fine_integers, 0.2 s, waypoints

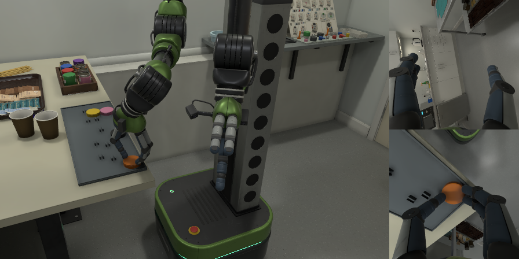R 412 260 783, 0 -1 -100, -72 69 0, 30, tips 0 -24 145, 12 22 146, -12 23 146. L 323 600 952, 48 75 -46, -25 -38 -89, 126, tips 0 75 145, 12 -74 147, -12 -74 147. Base. Camera 573 1020 1306, -36 -79 -50, -91 41 3
41220,26039,78314,12351,-28822,68,3002,0,-2433,14463,1151,2239,14639,-1152,2319,14615,32267,59989,95184,-19787,5824,-3562,12610,0,7519,14543,1152,-7408,14653,-1151,-7408,14653,0,0,0

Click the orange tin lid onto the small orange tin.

41231,26012,78473,12354,-28819,62,1502,0,-1881,14361,1151,1839,14539,-1151,1919,14515,32271,60000,95172,-19787,5825,-3560,12610,0,7519,14543,1151,-7410,14652,-1152,-7410,14652,-1,-17,0
